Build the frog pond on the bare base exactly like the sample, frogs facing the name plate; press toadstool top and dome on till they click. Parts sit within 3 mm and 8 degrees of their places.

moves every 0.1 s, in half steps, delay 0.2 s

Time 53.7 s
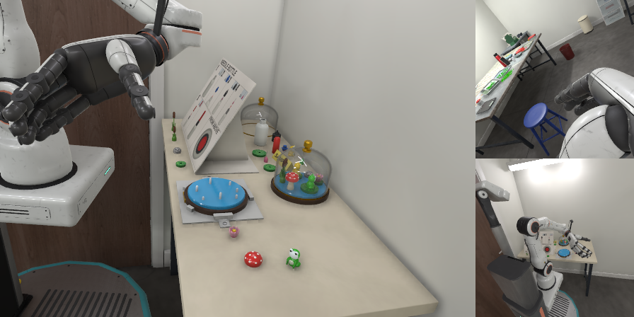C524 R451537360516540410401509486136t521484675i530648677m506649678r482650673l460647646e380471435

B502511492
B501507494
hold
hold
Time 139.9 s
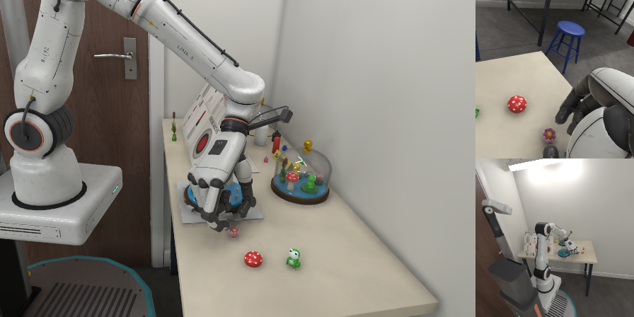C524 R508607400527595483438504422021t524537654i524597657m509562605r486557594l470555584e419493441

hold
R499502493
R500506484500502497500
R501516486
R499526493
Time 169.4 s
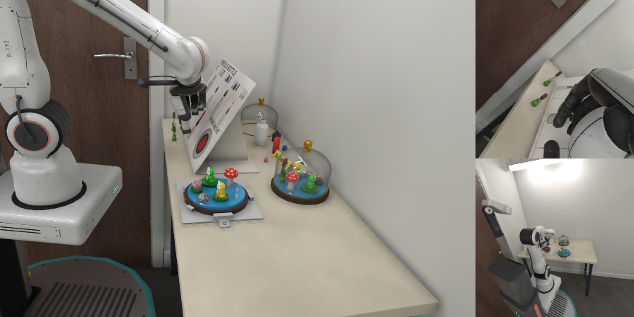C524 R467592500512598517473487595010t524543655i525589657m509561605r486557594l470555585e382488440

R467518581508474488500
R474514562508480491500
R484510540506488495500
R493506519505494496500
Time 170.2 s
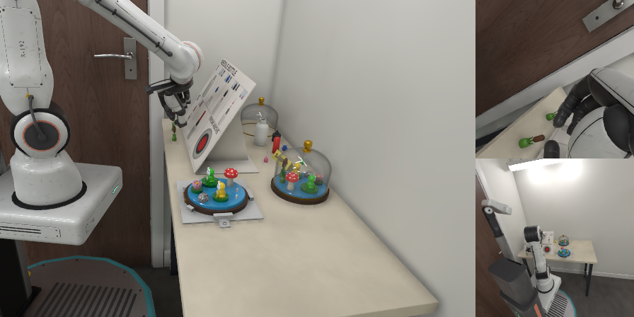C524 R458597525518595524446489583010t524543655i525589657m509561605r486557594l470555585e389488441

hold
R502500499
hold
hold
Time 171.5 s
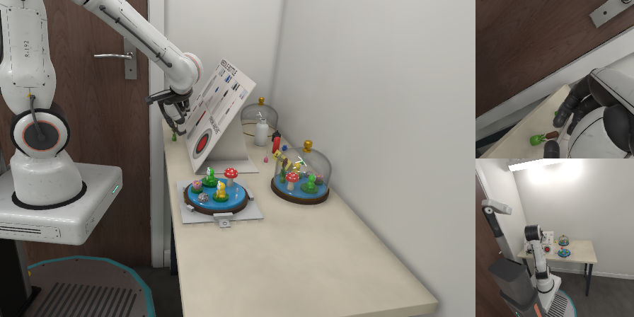C524 R457604525517595525446488583010t524543655i525589657m509561605r486557594l470555585e393488443

Rt500504500i501494500
Ri501494500
Rt500502500i501494500
Rt500503500i500494500
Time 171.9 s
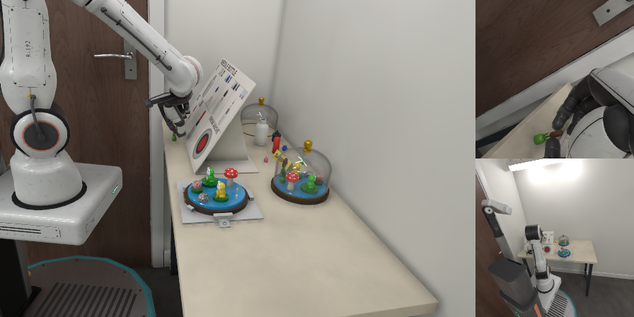C524 R457606524517595525446488583003t525548655i525584657m509561605r486557594l470555585e394488443

Rt500504500i500494500
Rt500499500i500499499
Rt500501499i500498498m500501500l501500499
Rt501503497i501496496m500500497r500501496l501501497
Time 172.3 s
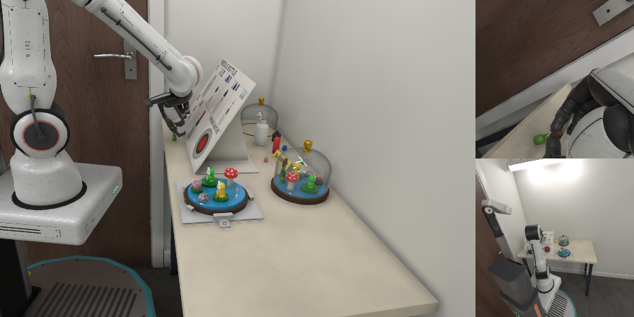C524 R457606525517595525446488583000t524551655i526578658m509561605r486557594l470555585e394488443

R500496497t501506497i501494497m500499495r500500496l501501496
R502484493m500500495r500500496
R505472485500502500500m500500495r500500496l501501496
R516470463500508500500t501506498i501495498m500500495r500500496
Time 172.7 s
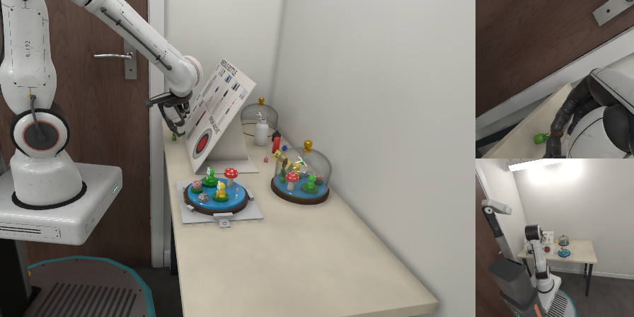C524 R457606524517595525446488583000t525551654i526577656m509561602r486557591l470556582e394488443

R527476440501514502500m500500496r500500496l500501497
R536480419501518502500m500500496r500501496l500501497
R540480408500520503500t500505498m500500496r500501496l500501497
R542476404497522503500
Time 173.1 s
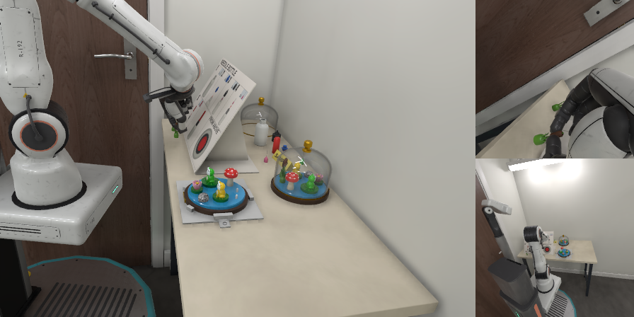C524 R461600517519595525451487586000t525551654i527577657m509561596r486557586l470557578e388488440

R543476403496522501500m500501496r499501497l500501497
R542476404496522501500
R543476403496522501500
R543476405496522501500t501505498m500502498r500502498
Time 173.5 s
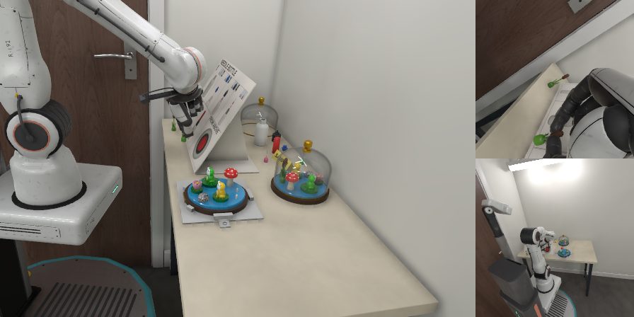C524 R469596499521595523463485592000t524551654i527577657m509561592r486558583l470558575e383488440

R543474403497524500500
R542476404497524500500
R544476404494524500500
R549480403494522500500
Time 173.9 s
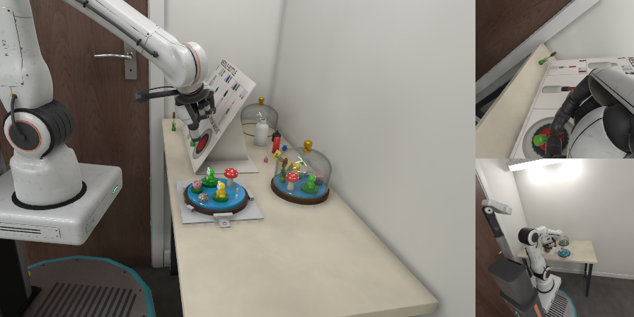C524 R479589476524595520481485597000t524551654i527577657m509564589r486560580l469559573e382488442

R552482403496524498500
R554486406496524498500
R557492412494524500500
R561502414496524498500
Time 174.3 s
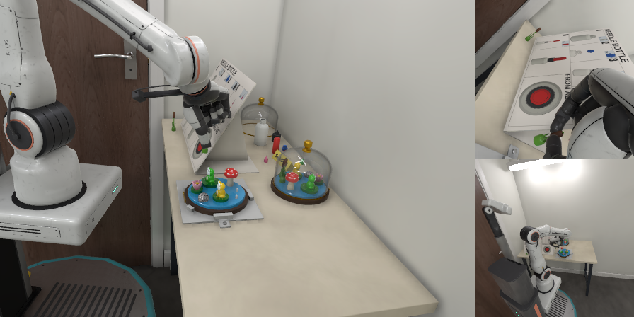C524 R490585455528595515499485599000t524551654i527577657m509564589r486560580l469559573e387488442

R565512416496524498500
R558532427496524498500
R547546438496522498500
R532546457497518497500
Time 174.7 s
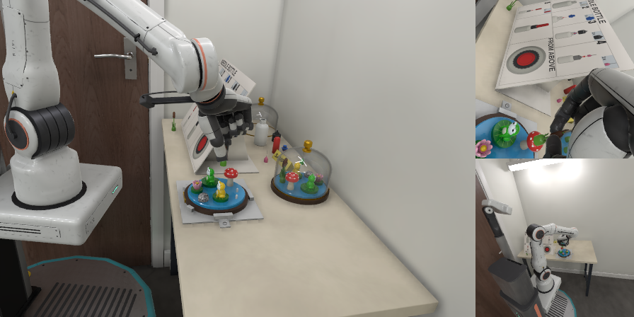C524 R503585436529595508516487598000t524551654i527577657m509564589r486560580l469559573e397488438

R516538476497512497500
R502520490
hold
hold
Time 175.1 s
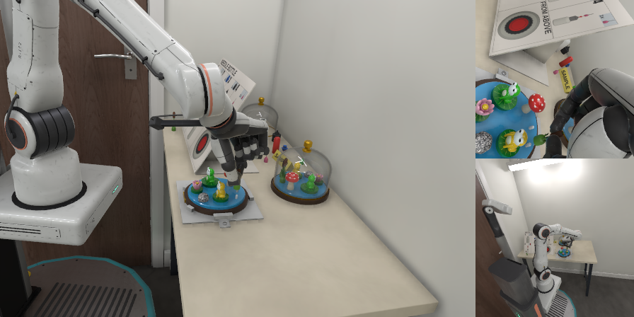C524 R511594426530595504528487595000t524551654i527577657m509564589r486560580l469559573e405489434

R500500500499500498500
hold
R501504502
R501508504
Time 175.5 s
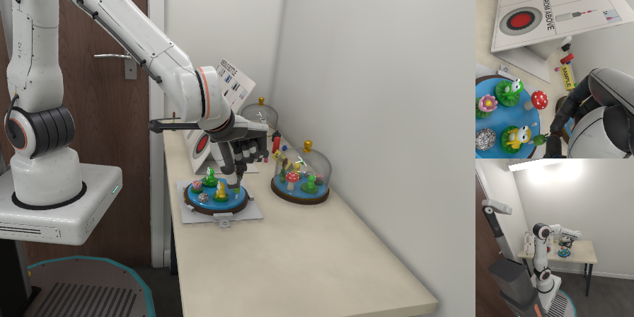C524 R511595426531595503529488595000t524551654i527577657m509564589r486560580l469559573e405489434

R501510504
R498510501
R500510500
R500510500
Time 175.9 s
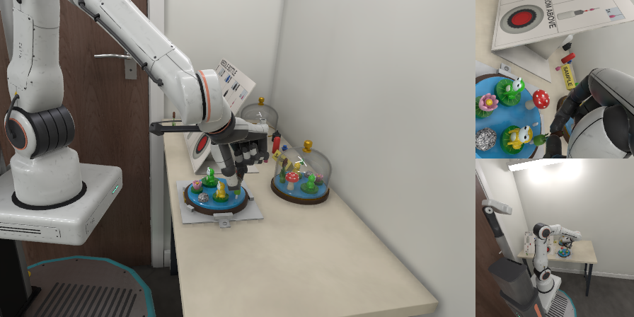C524 R511597427531595503529488595000t524551654i527577657m509564589r486560580l469559573e406490433

R500510500
R497510500
R497508500
hold
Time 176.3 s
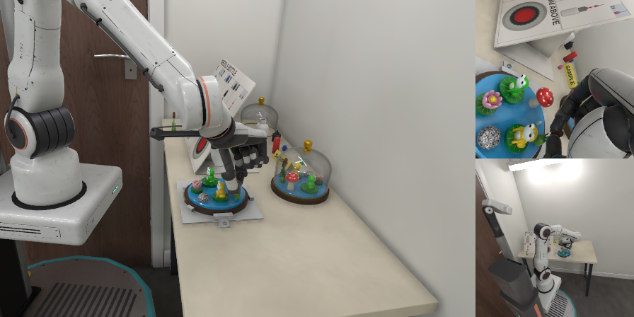C524 R511599427531595503529488595000t524551654i527577657m509564589r486560580l469559573e407490433

hold
Rt501503499i501497498
R500500500t500501500i500499500
Rt500499500i500501500
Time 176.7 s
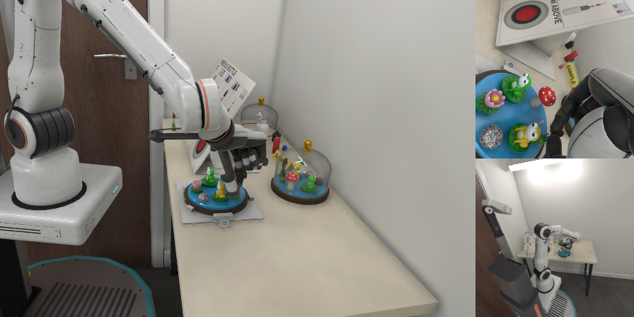C524 R511600427531595503529488595000t524552654i527577657m509564589r486560580l469559573e407490433

Rt500498500i500501500
Rt500498500i500502500
Rt500497500i499503500
Rt500495500i499508500m500499504r500499502l500499502
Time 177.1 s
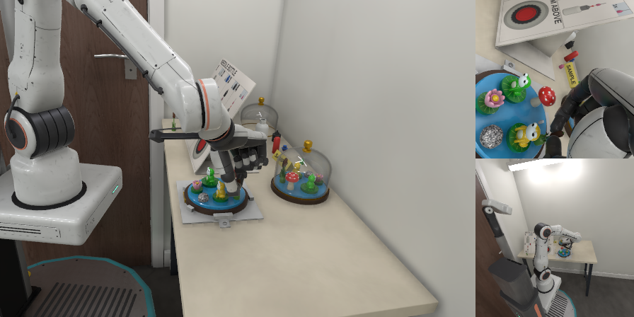C524 R511600427531595503529488595000t524550654i527578657m509564589r486560580l469559573e407490433

Rt500496501i499507500m500499508r500496505l500498505
Rt500499501m500499508r500498508l500498504
Rt500502500m500500509r500499506l501498507
R497488500t500502500m500500508r500500504l501500505
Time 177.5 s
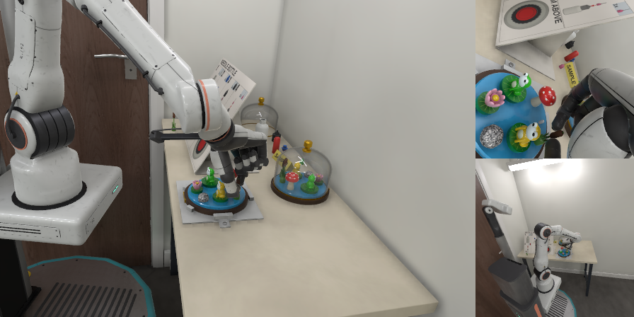C524 R511600427531595503529488595007t524546654i526585657m509563592r486558582l469558575e407490433

R497472500m500500503r500500503
R493458501500498500500t500497500i499503500m499500503r500500503l500500502
R487452503500496500500m499500502r500500503l500500502
R475462514500492500500r500500503
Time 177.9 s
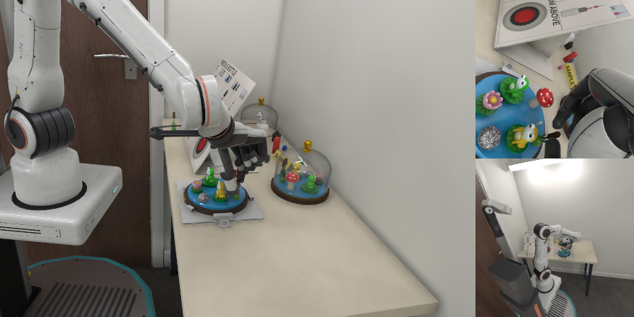C524 R511598427531595503528488595006t524547655i525586657m509563602r486557589l469557581e406490433

R464476531503488500500m500499502r500500503l501499502
R455484555504484502500
R447482574504482502500
R445480584504480502500
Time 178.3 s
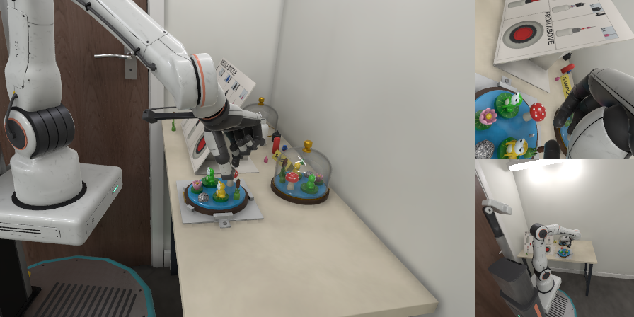C524 R506590430531595505523487597010t524544654i525589657m509563604r486557593l469556584e400489437

R448482590504478502500
R453486590504478505500
R454490594504478505500
R458492596504480505500
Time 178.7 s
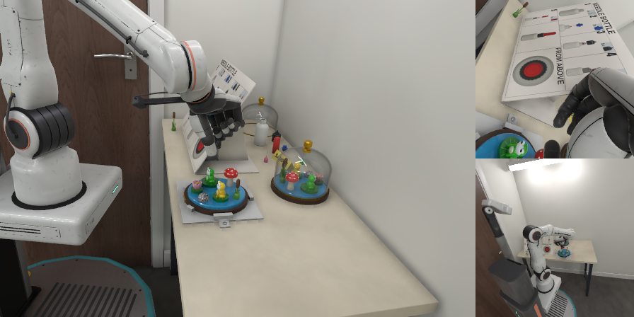C524 R495586447530595511509486599010t524544654i525589657m509562605r486557594l470556585e389488442

R464496596507480505500
R467500597505480506500
R469504600504482505500
R471504601503484503500
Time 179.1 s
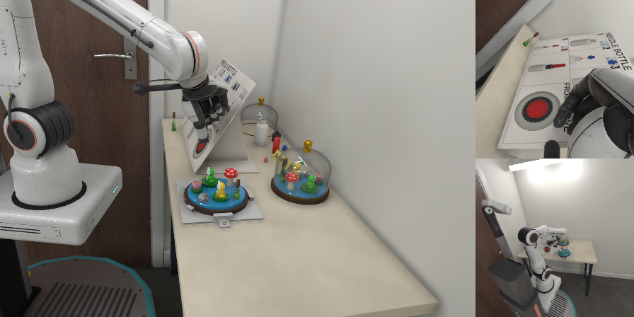C524 R486584468526595516495485599010t524544654i525589657m509562605r486557594l470556585e382488443

R469506600504484502500
R468508601503484500500
R467508600503486500500
R463506598504488499500
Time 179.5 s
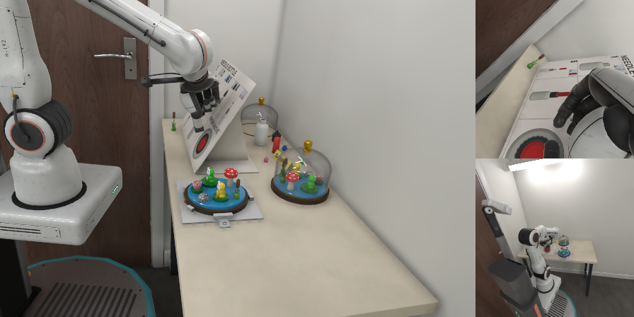C524 R479585490520596518483485597010t524544654i525589657m509562605r486557594l470556585e381488441

R460506598503488497500
R458508596502488496500
R457508595505490496500
R456506596505490496500
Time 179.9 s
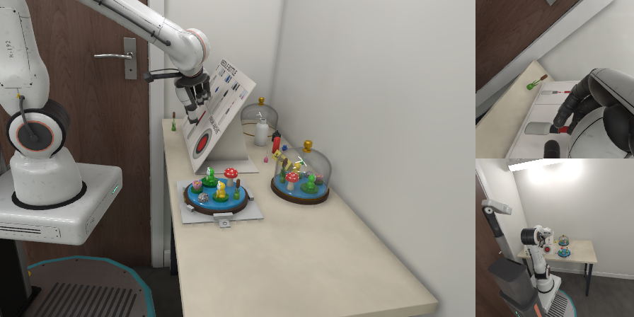C524 R471587512519596519473487595010t524544654i525589657m509562605r486557594l470556585e382488439

R453504596503490495500
R455504589503492495500
R455506586505494493500
R465510570506494495500
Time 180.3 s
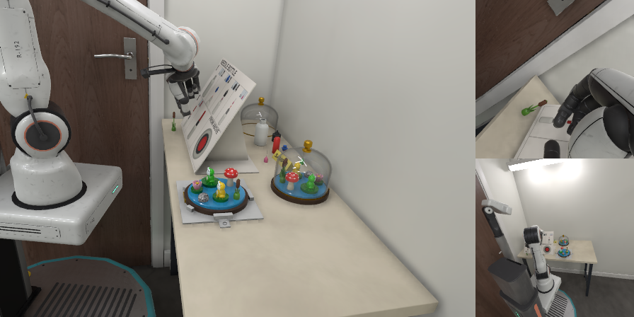C524 R462589532521596519466489593010t524544654i525589657m509562605r486557594l470556585e386488438

R475514545
R487512522504498499500
R495506507
hold
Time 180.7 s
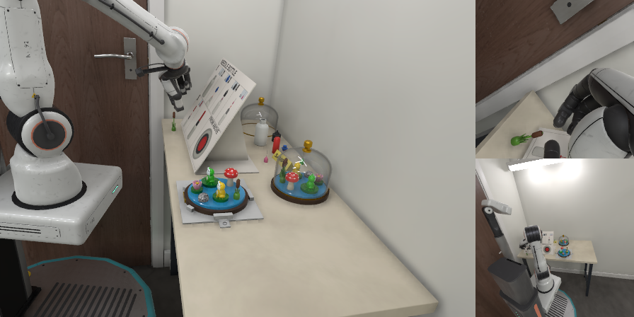C524 R455591547523595520462490592010t524544654i525589657m509562605r486557594l470556585e390488440

hold
R499500498
R497508497
R499520496
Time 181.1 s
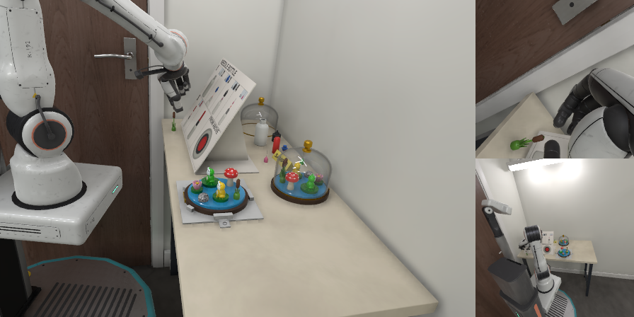C524 R454592548524595522461489591010t524544654i525589657m509562605r486557594l470556585e390488441

R499528496
R500530497
R500526497500498500500
R500518497t500503500i500497499
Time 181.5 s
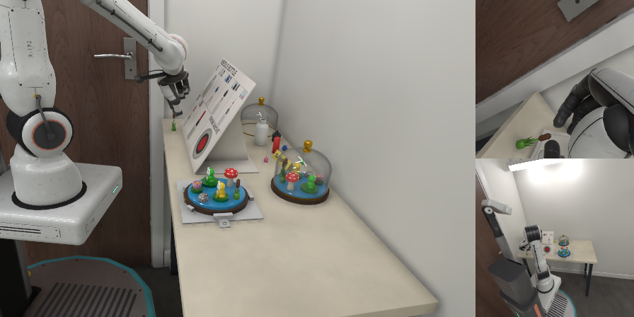C524 R453596548523595522461488591010t524544654i525589657m509562605r486557594l470556585e391488442

R500510497t500506500i501494500
Rt500505500
Ri501495500
Rt500502500i500494499
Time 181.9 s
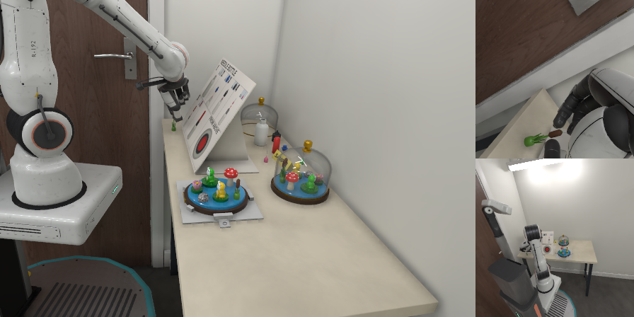C524 R453601548523595522460488591006t524546654i525587657m509562605r486557594l470556585e393488444

Rt500502500i500495500
Rt500503500i500495500
Rt500504500i501495500
Rt500504500i501494500
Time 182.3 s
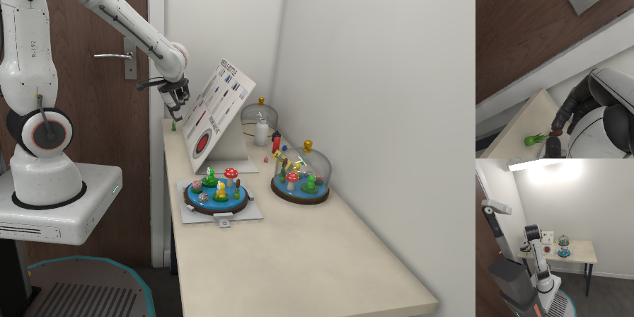C524 R453601548523595522461488591000t524550655i526581657m509562605r486557594l470556585e393488444

Rt500500499i500498498
R499500498t501502498i501497497m500500497r500500497l500500498
R500498497t501505497i501495496m500500495r500500496l501500496
R502484493r500500496
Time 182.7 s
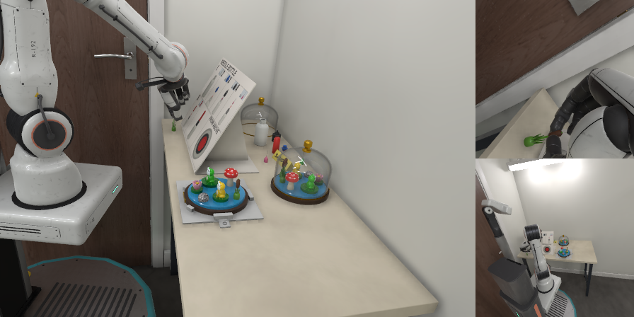C524 R453601548523595522461488591000t524552655i526578658m509561605r486557594l470556585e393488444

R505468485501502502500t501506498m500500495r500500496l501501496
R516470463501506504500i501495498m500500496r500500496l501501496
R527476440501506507500m500500496r499500496
R538480418499508508500m500500496r499501496l500501497
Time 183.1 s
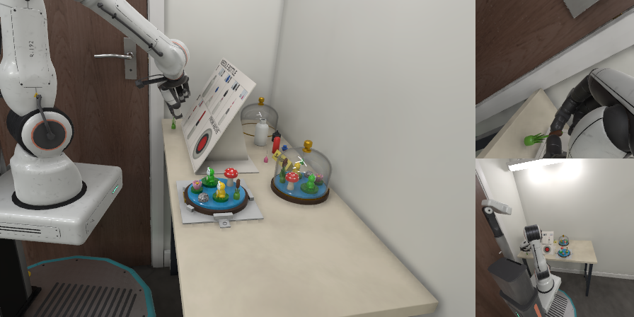C524 R454598547523595522461488591000t524552654i527577656m509562600r486557589l470556580e391488442

R543476405499512511500m500500496r499501496l500501497
R545476401499514511500m500500496r500501496l500501497
R545476401499516511500m500501496r500501497l500501497
R543476400498516510500
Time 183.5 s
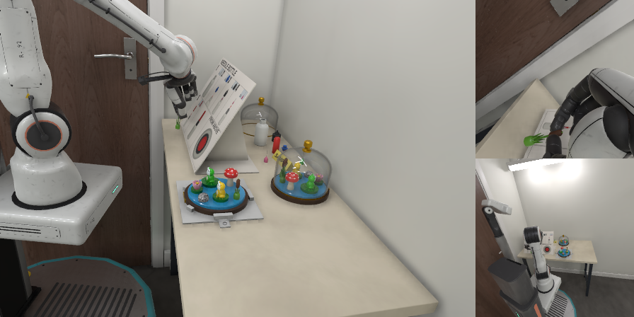C524 R460593533519595523467485593000t525552654i527578657m509562595r486557585l470557577e386488439

R542474401498516510500m500502498r500502498l500501498
R542476401497518508500
R543476400497518508500
R540474400497520505500m500500499r499502499
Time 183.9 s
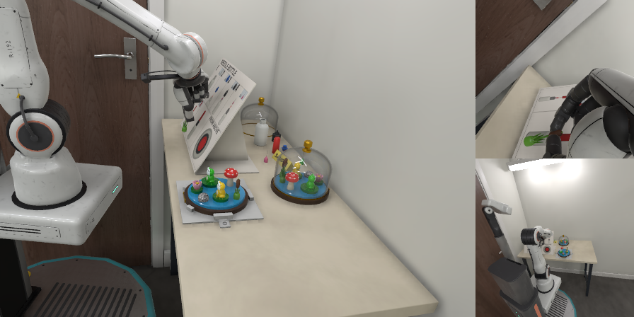C524 R469587512515596523479480596000t525552654i527578657m509563590r486558581l469559573e382488439

R540476400497522505500
R537476402497522503500
R539476401496522501500
R539478401494524500500
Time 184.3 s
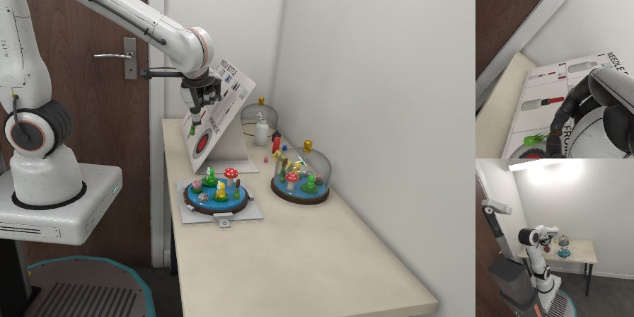C524 R479581488514597522496478598000t525552654i527578657m509564589r486561580l469559572e381488441

R542482401495528497500
R543488403493530495500
R547490404491532492500
R552496410489532491500
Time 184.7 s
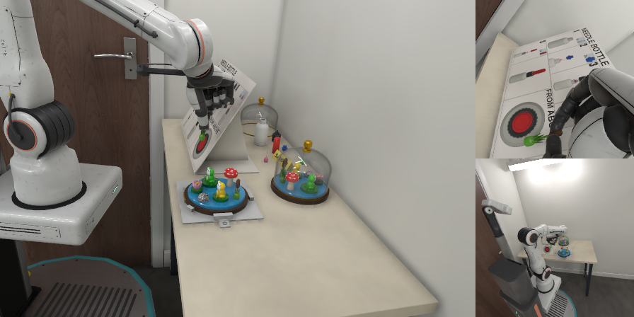C524 R487577469517597519512479597000t525552654i527578657m509564589r486561579l469559572e382488443

R558504411488532492500
R562514415487534490500
R561526427487534490500
R547542447488532492500
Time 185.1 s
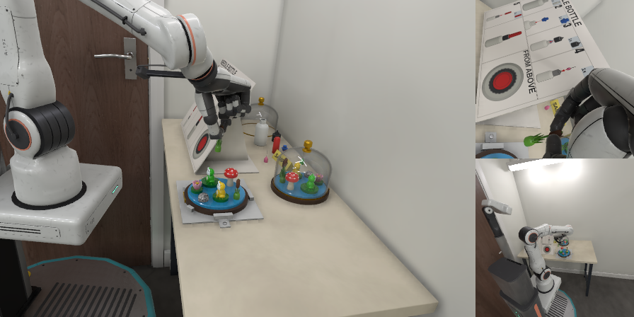C524 R500576446526596508536483592000t525552654i527578657m509564589r486561579l469559572e385488444

R530552467489528493500
R512552487492520494500
R503542497496512495500
R498524501497506497500
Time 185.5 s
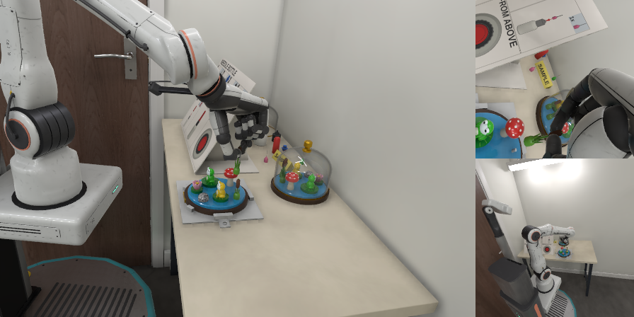C524 R511584433529596495555488582000t524552654i527578657m509564589r486561579l469559572e388488442

hold
hold
hold
hold
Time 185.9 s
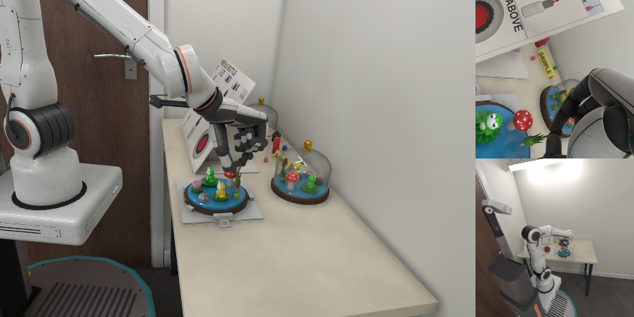C524 R511590433530595491560488579000t525552654i527578657m509564589r486561579l469559572e388488442

R499504498
R500508497
R502512499
R500512500
R500510500
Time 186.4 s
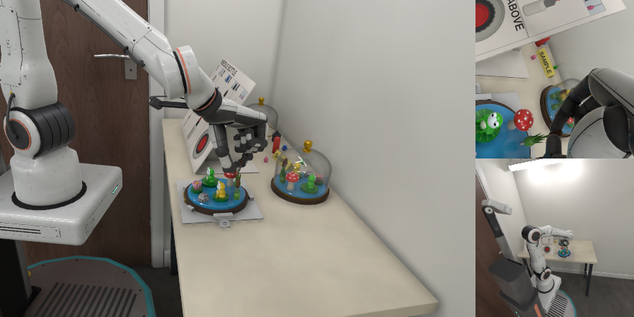C524 R511591433530595491560488579000t525552654i527578657m509564589r486561579l469559572e389488442

R499508498
R499510498
R500510500t502506498i500495498
R500508500
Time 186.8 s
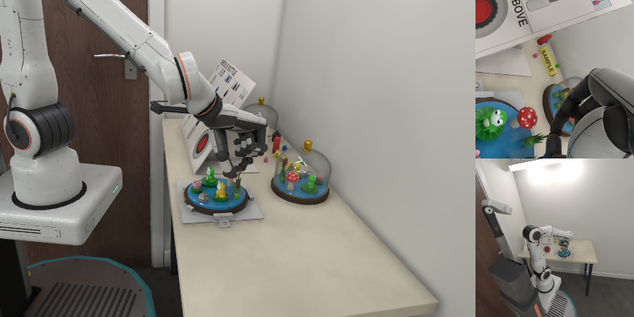C524 R512593433530595491560488579000t525552654i527578657m509564589r486561579l469559572e390488441

hold
hold
hold
Rt501502499i501498499
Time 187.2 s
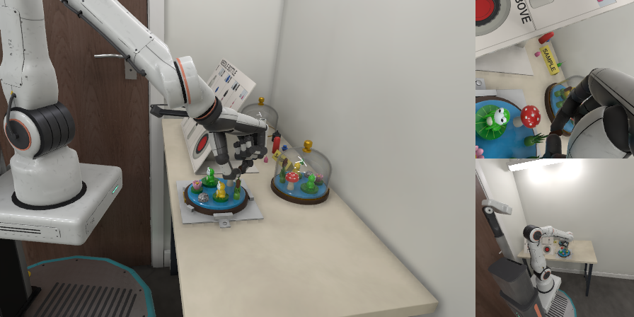C524 R512595433530595491560488579000t525553654i526578657m509564589r486561579l469559572e391488441

R499498498t500499500i500500501
Ri500501500
Rt500498500i499502500
Rt500498500i499502499
Rt500497500i499503500
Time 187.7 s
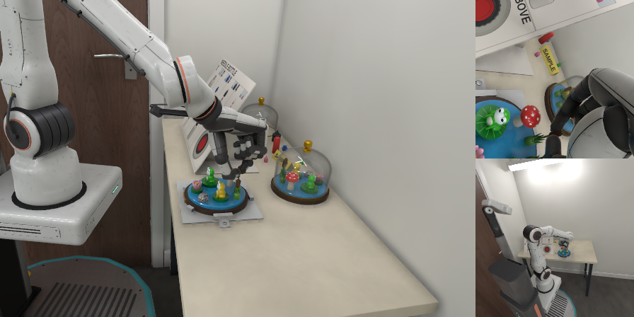C524 R511595433530595491560488579000t525551654i526579658m509564589r486561579l469559572e391488441

Rt500495500i499506500m500499507r500497504l500499502
Rt500498500m500497510r500497509l501497508
Rm500499512r500500507l501498506
Rm500497506r500499504l502497505
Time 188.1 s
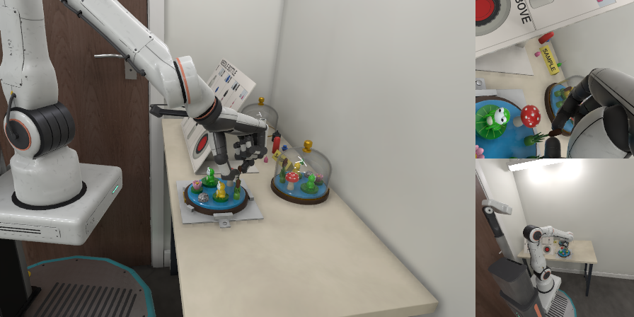C524 R511595433530595491560488579005t525547654i525584657m509563592r486559581l469558573e391488441

R500486500m500499504r500500503l501498504
R500468500i500500499m500500503
R504446502501496502500t500494500i500505499r500500503
R512430505503492503500t499490501i499509500m500501502r500500503l500500502
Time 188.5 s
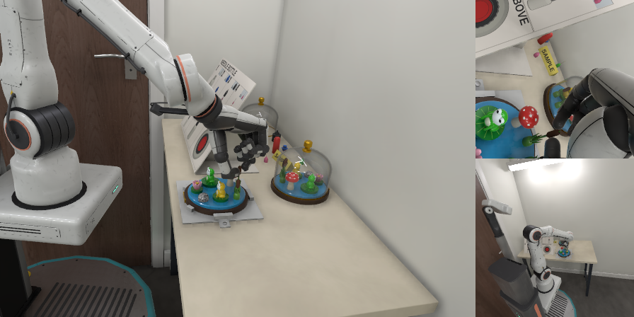C524 R512593433531595491560488579004t525547654i525586657m509560602r486558589l470555581e390488441

R529428522504486507500i499508500m500501502r500500503l500501502
R548438543505482509500t499495500i499505500
R559446563505478509500r500499502
R560452573505478509500
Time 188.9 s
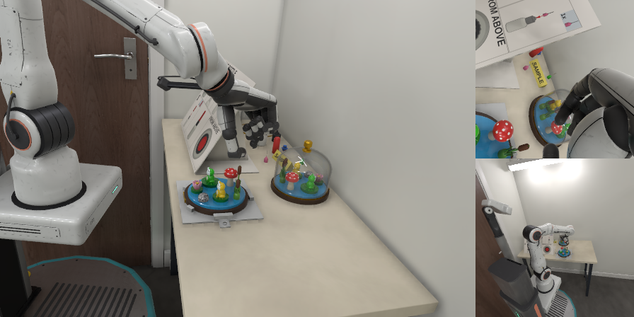C524 R516579437528596495553489584018t524538655i524595657m509561604r486558592l469555584e390488441

R558456580504476507500m500500501
R554460588504476505500
R545470593504476502500
R536476601503474500500
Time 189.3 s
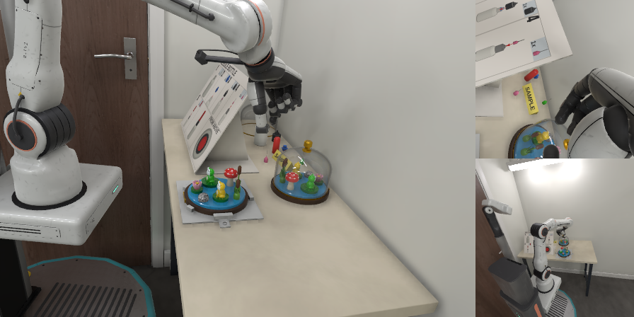C524 R527570451522598501541490591020t523537655i524596657m509562605r486557594l469555584e405489438

R526486604502474499500
R519492608500474497500
R512498606500474494500
R504502607502474493500
